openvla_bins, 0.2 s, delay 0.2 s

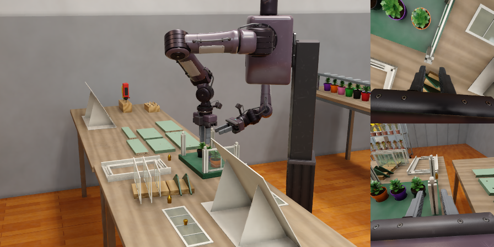R 176 39 2209, -89 35 -29, -38 -24 89, 34. L 86 74 1878, 1 97 25, 61 20 -77, 26. Base. Camera 732, -1 -97 -26

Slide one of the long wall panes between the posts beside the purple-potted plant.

128 128 128 128 128 128 79 102 132 114 128 100 120 61 128 128 128
